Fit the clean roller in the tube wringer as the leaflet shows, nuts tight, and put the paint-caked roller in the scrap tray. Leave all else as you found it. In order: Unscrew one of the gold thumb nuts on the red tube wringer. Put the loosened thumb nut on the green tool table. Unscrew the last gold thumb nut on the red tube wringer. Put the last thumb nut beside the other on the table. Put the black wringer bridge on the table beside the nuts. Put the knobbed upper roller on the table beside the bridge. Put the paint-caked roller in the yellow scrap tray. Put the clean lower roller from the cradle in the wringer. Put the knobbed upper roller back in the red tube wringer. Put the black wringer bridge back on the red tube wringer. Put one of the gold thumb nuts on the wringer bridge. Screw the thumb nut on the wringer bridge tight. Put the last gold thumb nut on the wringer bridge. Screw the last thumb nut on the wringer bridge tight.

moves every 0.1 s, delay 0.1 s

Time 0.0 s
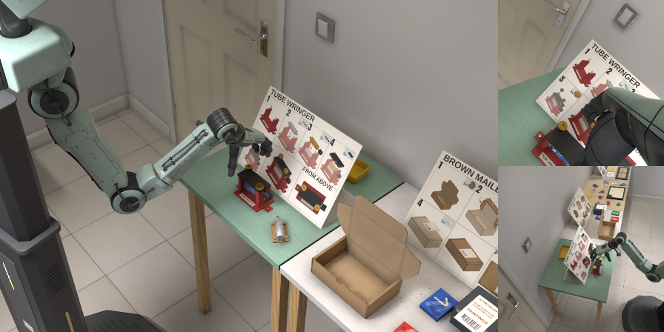C542 R496827628500600500563500578115t519487648i527625649m505626650r484626645e411814578

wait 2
Ri501500500m501500500r500488501
Ri502500500m502500500r500451492
Ri503500500m502500500r502429465
Rm502500500r503439437
Rr503471444
hold
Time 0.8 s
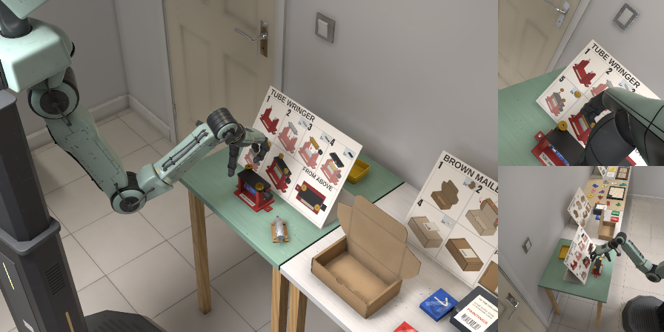C542 R496827628500600500563500578115t519487647i530625649m508626650r486550598e411814578

Rr500500491
Ri500499500
R502500499500503500500t500504501i500494501m500496500
R504501496500507500500t500507501i500491501m500493500
R506502494500511500500t500510501i500489500m500490500
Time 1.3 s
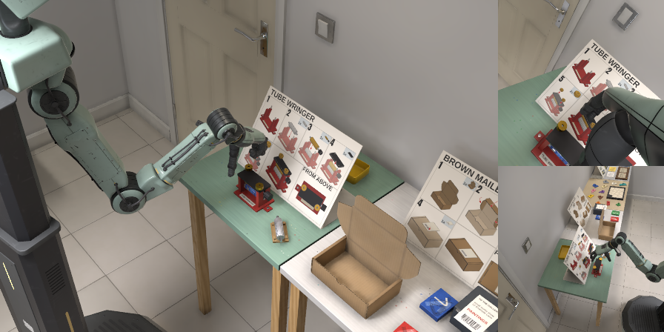C542 R496827628500600500565500576114t520489648i530621650m508624650r487548580e411814578

R508503493500514500500t500510500i500489500m500489500
R510503492500516500500t500510500i500489500m500489500
R510503492500518500500t500511500i501490500m500489500
R511503491500518499500t500511500i500489500m500489500
R511504491499518499500t500512500i500489500m500489500
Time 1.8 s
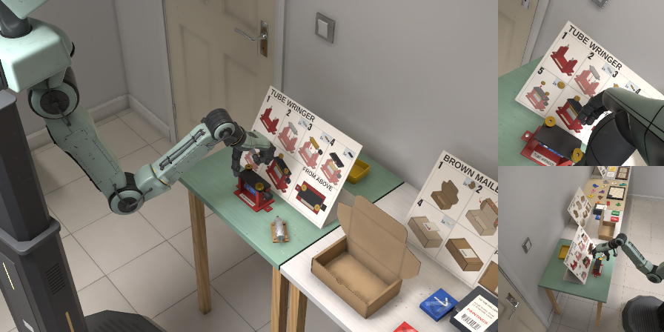C542 R501829624499600500585500553081t520505649i531603650m508607650r487548580e409815578

R511504491499518500500t500511500i500489500m500489500
R511503492500518500500t500510500i500489500m500489500
R509506492500516499500t500510500i500494500m500489500
R507511493499513499500t500509500i500495500m500494500
R505516496500509500500t500508500i500496500m500495500
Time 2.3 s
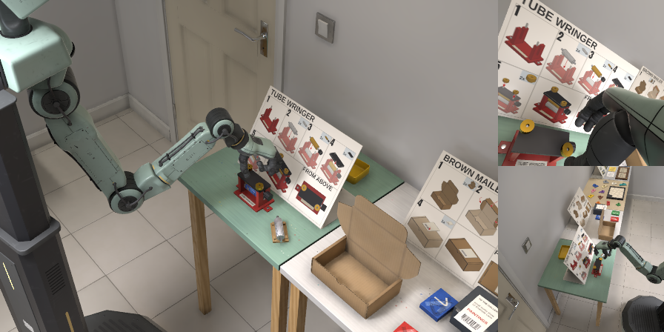C542 R507832619500600500597500524049t520521649i530589650m508590650r487548580e408815579

R502519499t500503500m500496500
R500515500t500499500i500499500m500499500
Rt500509498i500494499m500495499r500500498
R500501500t500501500i500499500m500499500r500500499
Rt500507499i500496499m500496499r500500499
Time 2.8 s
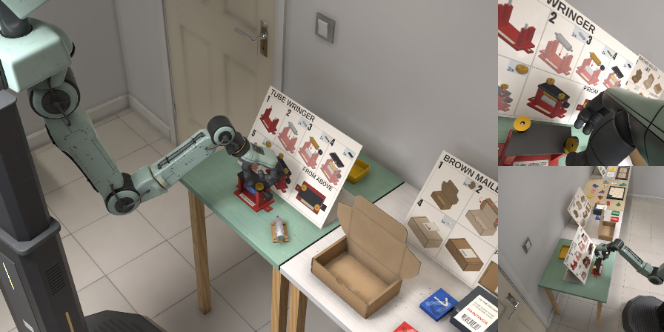C542 R508838618500600500598500518035t520529648i531583650m508584649r487548579e406815578

Rt500497501i500503501m500501501r500500501
R499502500i500502500m500501500
R498505501
R498508502
R500511501
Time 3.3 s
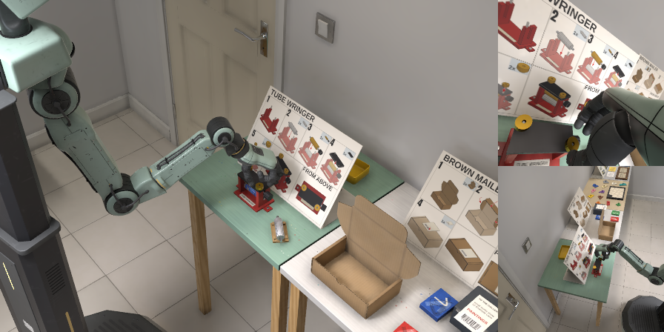C542 R507840619500600500598500518037t520528649i531584650m508585650r487548580e405816578

R505510501
R510506502
R511502499499500499500
R510501493499501499500
R511501491t500507499
